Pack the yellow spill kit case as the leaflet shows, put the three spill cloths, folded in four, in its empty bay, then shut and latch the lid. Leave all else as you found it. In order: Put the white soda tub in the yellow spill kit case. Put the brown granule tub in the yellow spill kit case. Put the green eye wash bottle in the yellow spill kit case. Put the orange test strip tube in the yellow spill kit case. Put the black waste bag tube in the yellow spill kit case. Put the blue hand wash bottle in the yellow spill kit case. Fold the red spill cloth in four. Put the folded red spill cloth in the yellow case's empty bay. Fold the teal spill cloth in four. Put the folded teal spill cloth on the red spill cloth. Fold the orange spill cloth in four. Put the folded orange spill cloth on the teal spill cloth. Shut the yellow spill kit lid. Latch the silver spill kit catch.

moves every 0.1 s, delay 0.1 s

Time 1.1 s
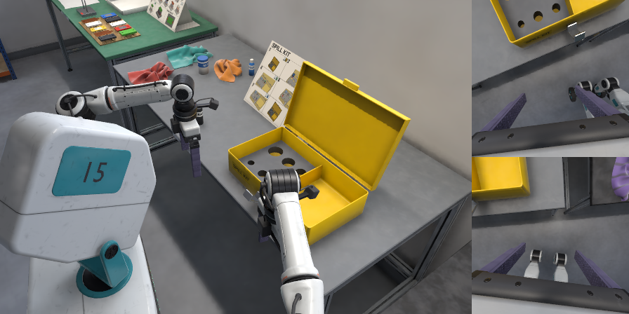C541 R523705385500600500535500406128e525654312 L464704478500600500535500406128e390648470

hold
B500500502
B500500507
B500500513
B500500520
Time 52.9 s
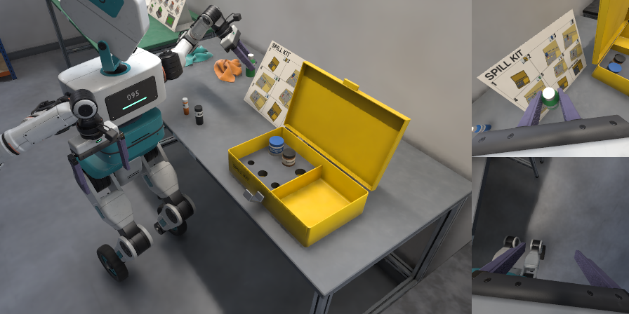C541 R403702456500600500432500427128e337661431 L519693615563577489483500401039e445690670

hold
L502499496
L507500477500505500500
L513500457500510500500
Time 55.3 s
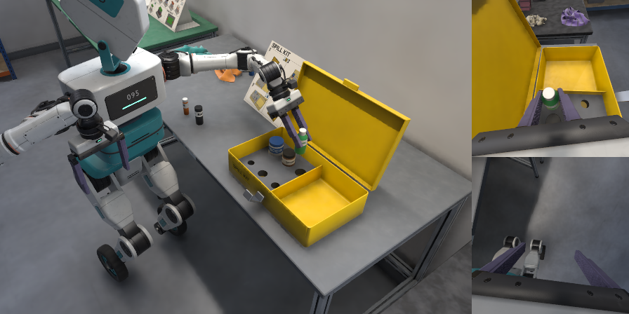C541 R403702456500600500432500427128e337661431 L560710503545577454428500430039e512680605

L504534494
L502535500500500500500
L501528501
L501518501
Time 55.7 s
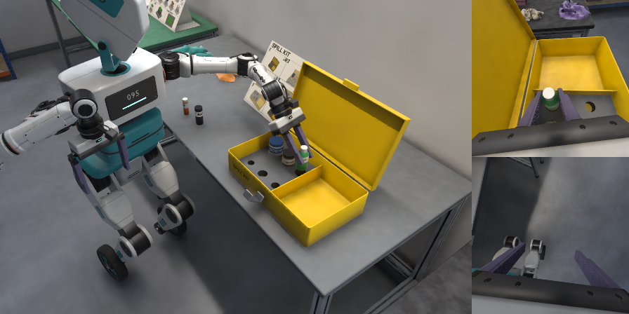C541 R403702456500600500432500427128e337661431 L561725500544577454428500431039e512684603

L500508501
L500502501
hold
hold
L500502500
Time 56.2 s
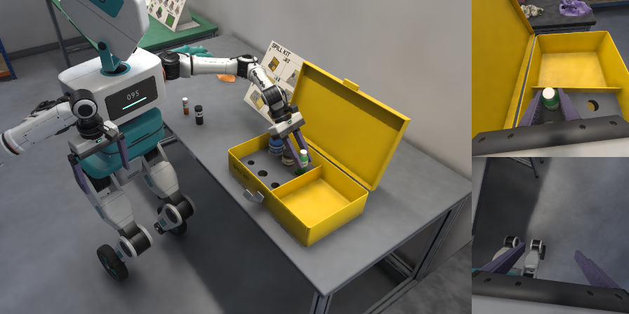C541 R403702456500600500432500427128e337661431 L561728500544577454428500431039e511686603

L500506500
L500510500
L500512501
L500513501
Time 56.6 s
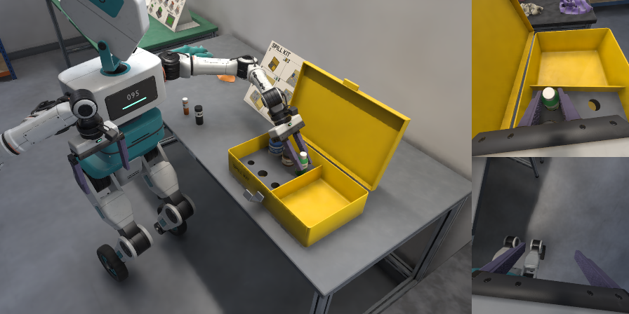C541 R403702456500600500432500427128e337661431 L561731500544577454428500431039e511687603

L500512500
L500510500
L500506500
L500502500
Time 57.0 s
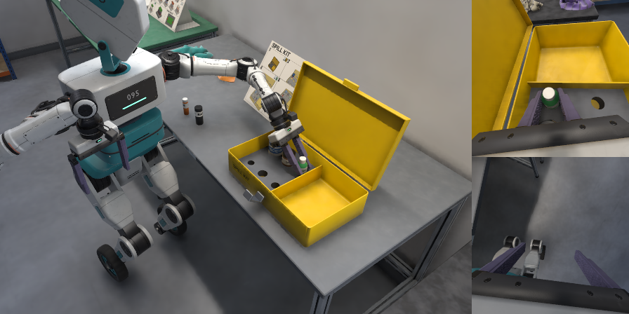C541 R403702456500600500432500427128e337661431 L561737500544577454428500431039e511689604

hold
hold
L500500500500500500517
hold
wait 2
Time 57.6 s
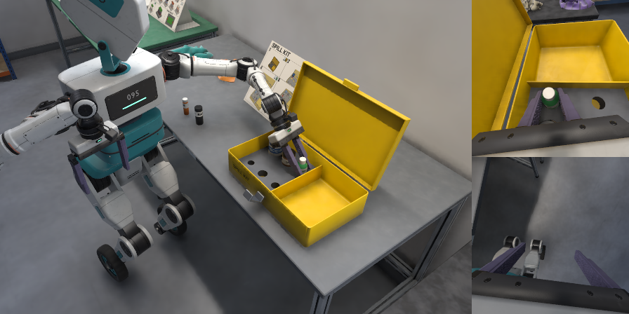C541 R403702456500600500432500427128e337661431 L562737500545577454428500431045e511690604

hold
hold
hold
hold
L498489502
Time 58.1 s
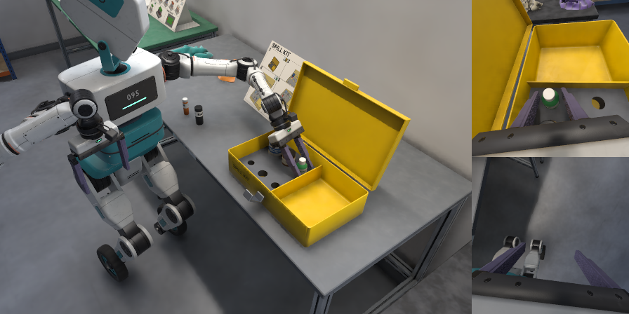C541 R403702456500600500432500427128e337661431 L561737500545577454428500431056e511690604

L495477505
L492464507e501484506
L490458509
L487456512
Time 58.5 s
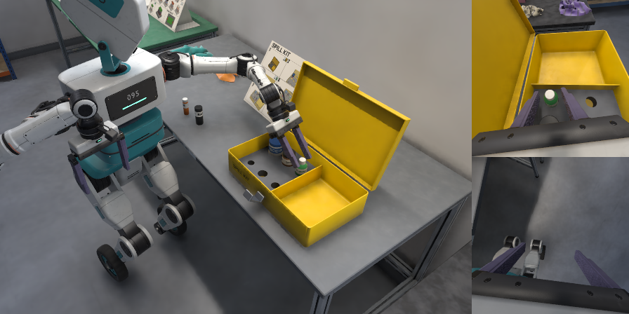C541 R403702456500600500432500427128e337661431 L558723503545576454428500431056e511684606

L481459514501500501500
L473467518505499505500
L466475522509499509500
L461482525511499511500
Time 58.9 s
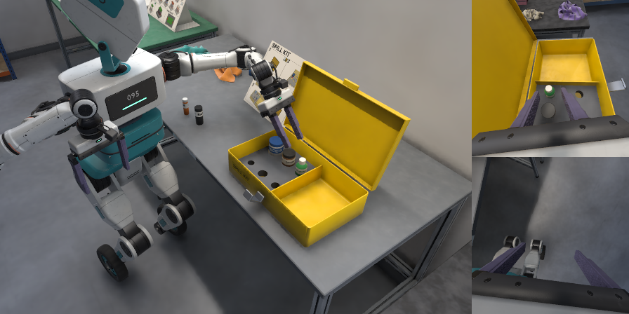C541 R403702456500600500432500427128e337661431 L547707511540582459429500430056e511678609

L459487526511499511500e500485497
L457488526511499511500e500486496
L457489527511499511500e499485496
L457489527511499511500e499486496
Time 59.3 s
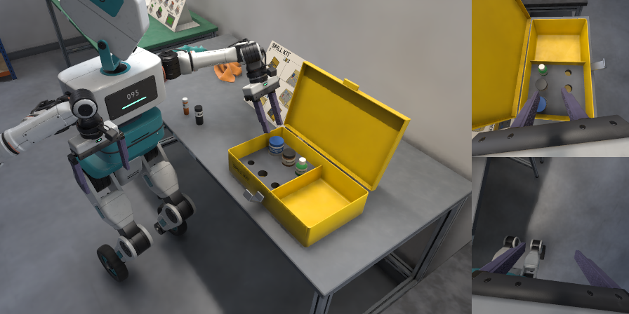C541 R403702456500600500432500427128e337661431 L531702521528591471429500429056e511673608

L457488527512498511500e498481498
L456488527512498512500e496474501
L458489526511499511500e494473504
L468491521508499509500e494478504
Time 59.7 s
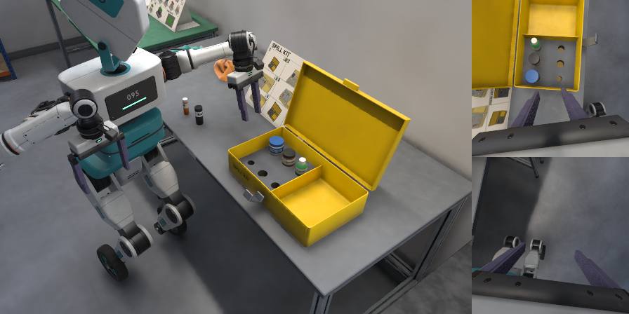C541 R403702456500600500432500427128e337661431 L512697533514598487431500427056e510665608

L479494514506499506500e495484503
L489497507
L496499501501500502500
hold
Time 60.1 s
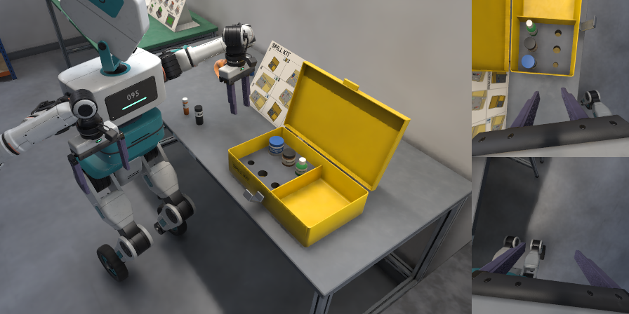C541 R403702456500600500432500427128e337661431 L504694538507600494432500427056e507658610

hold
hold
B500500503
B500500509
B500500516
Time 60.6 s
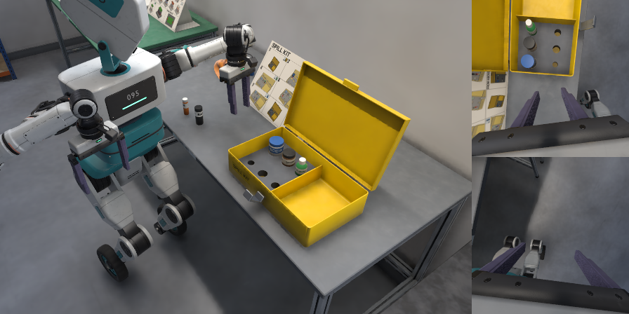C541 R403702456500600500432500427128e337661431 L504695538506600494432500427056e507658610

B500500522
L500500501 B500500528
R501500500 B500500534
L500500501 B500500539
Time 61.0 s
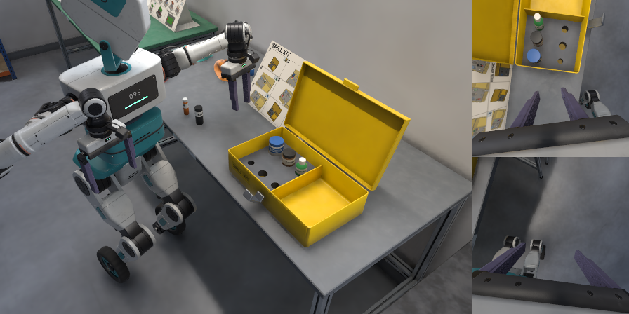C541 R410702457500600500437500422128e346661429 L505695546507600494437500422056e504658618

B500500545
B500500550
B500500555
B500500560
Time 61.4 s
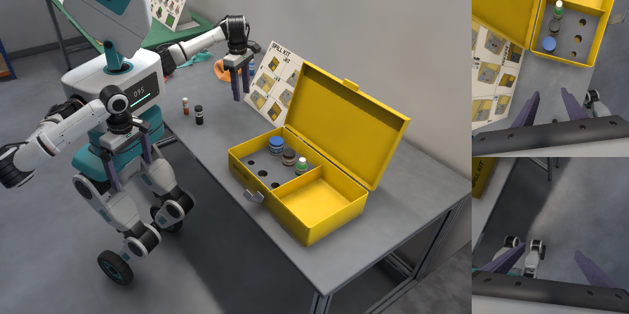C541 R423702462500600500448500415128e364661425 L506695562508600495448500415056e494658634

L500500501 B500500565
B500500568
R500500501 B500500572
B500500575
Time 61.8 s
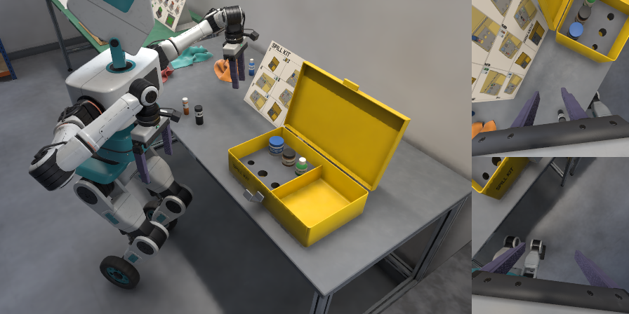C541 R441702471500600500465500406128e390661423 L503695586508600497465500406056e478658654

B500500578
B500500579
B500500581
B500500583
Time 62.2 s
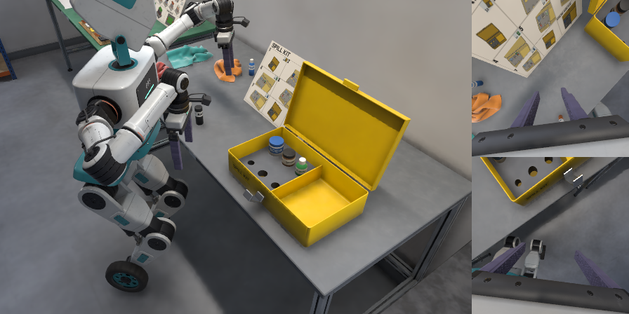C541 R460702487500600500489500401128e422661428 L493695613509600499489500401056e452658673

B500500584
B500500584
B500500584
B500500583
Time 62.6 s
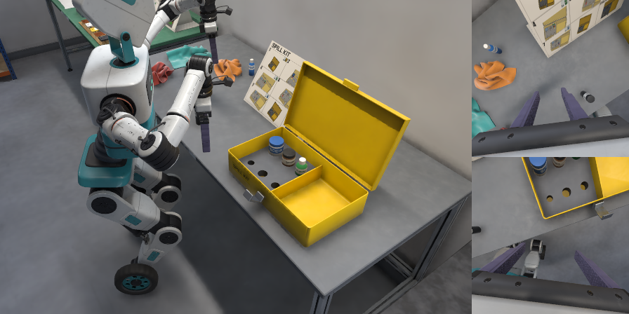C541 R476702509500600500514500401128e454661442 L475695639509600501514500401056e421658687

B500500582
B500500581
B500500579
B500500576
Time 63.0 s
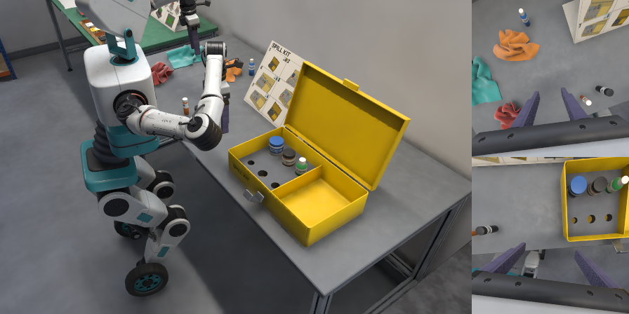C541 R485702533500600500539500408128e480661463 L452695659508600503539500408056e387658692

B500500573
B500500569
B500500565
B500500562
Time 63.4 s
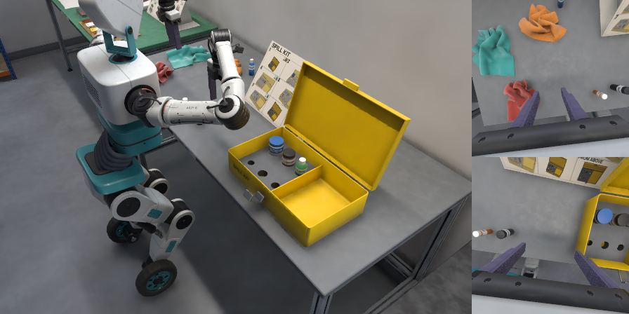C541 R488702556500600500558500419128e499661487 L427695672508600505558500419056e357658689

B500500558
B500500552
B500500547
L501500500 B500500541
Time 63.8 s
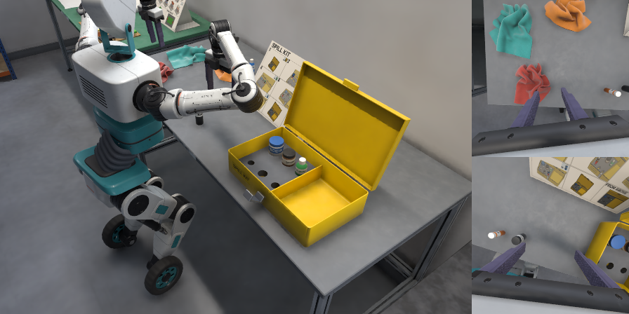C541 R487702575500600500572500430128e510661508 L407695677507600506572500430056e334658682

B500500536
B500500530
R501500499 B500500524
B500500518
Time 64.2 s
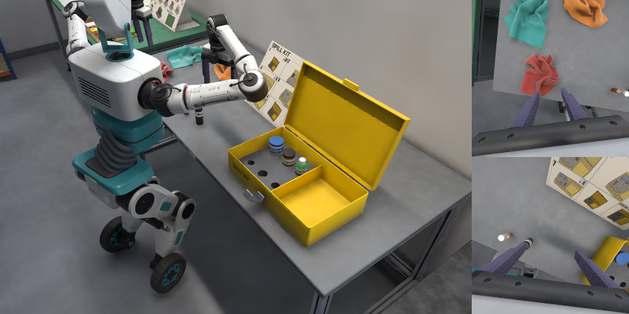C541 R484702586500600500579500439128e515661523 L393695679506600507579500439056e321658676

L501500499 B500500512
hold
L501500500
hold
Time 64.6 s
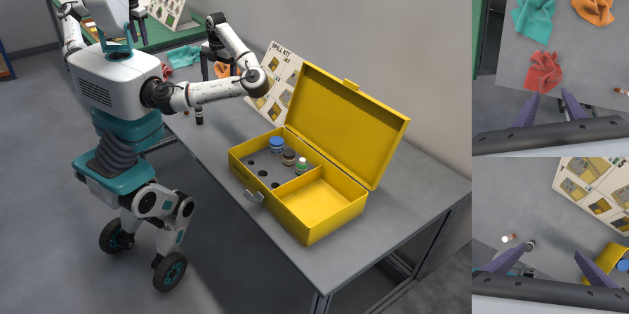C541 R483702590500600500582500442128e516661528 L389695679505600507582500442056e317658673

hold
hold
R491504505501498500491
R480508511502496499474
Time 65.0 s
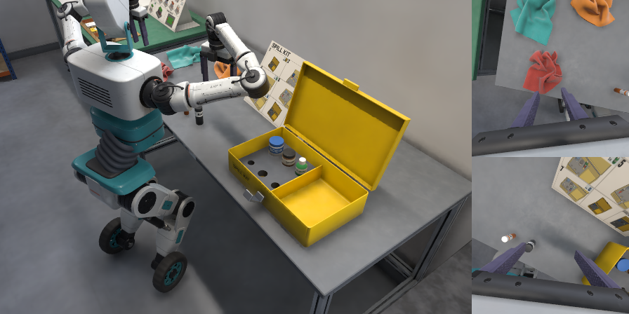C541 R483702590500600500582500442128e516661528 L389695679505600507581500442056e317658673

R470512517503494498500
R463514521503493498460
R460515523503493498478e496491537
R459516523504493499481e492491539
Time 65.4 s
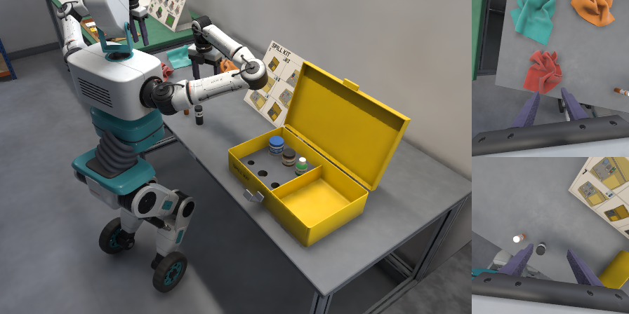C541 R469708598503600504587500450085e516659538 L389695679505600507581500442056e317658673

R460516523504492499500e490493540
R461517522504492499485
R465521520504493499500
R471526517504494499497
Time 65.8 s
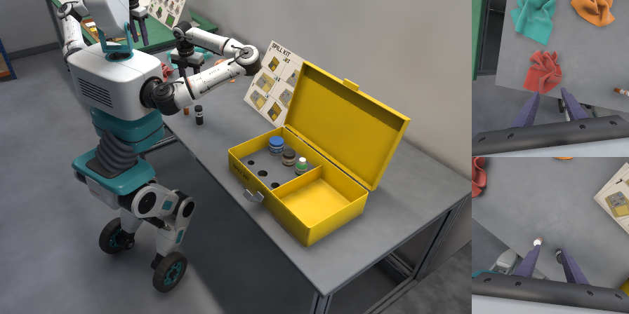C541 R451715607505599510592500460054e511656557 L389695679505600507581500442056e317658673

R481530511
R490532506501499500497
R496533503
R498532502e502514505
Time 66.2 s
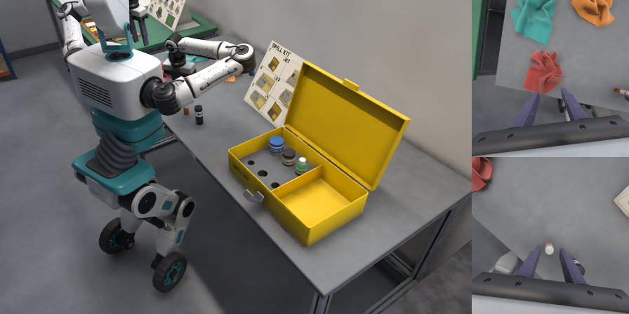C541 R444729611506599512593499464048e507660568 L389695679505600507581500442056e317658673

R499525501
R500516501
R500508501
R500502500
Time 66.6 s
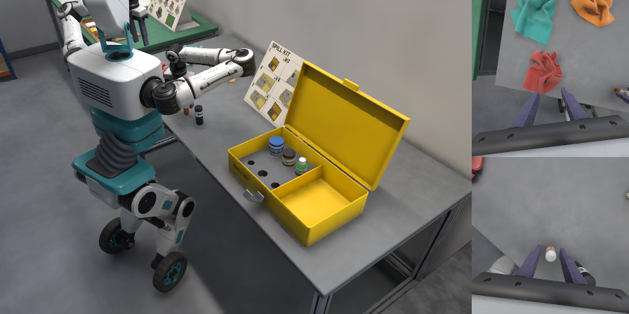C541 R444739612505599513593500464048e507666571 L389695679505600507581500442056e317658673

hold
hold
R500500500500500500494
hold
hold
